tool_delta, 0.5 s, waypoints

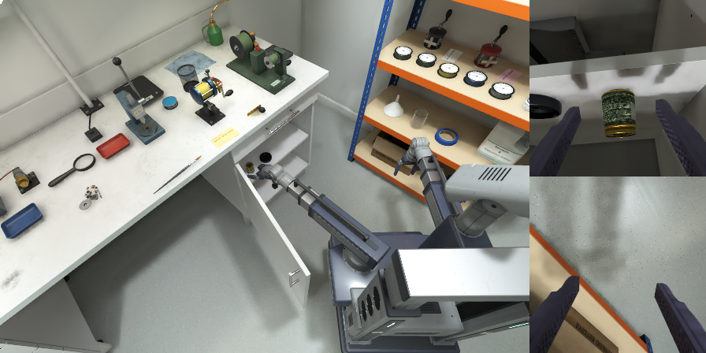R 644 1321 909, 0 100 0, -100 0 2, 80. L -160 1244 915, -50 67 55, -74 0 -67, 80. Camera 1736, -7 81 58, 100 9 0

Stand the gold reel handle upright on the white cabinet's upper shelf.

R500500500500500500500 L587490438501517502500
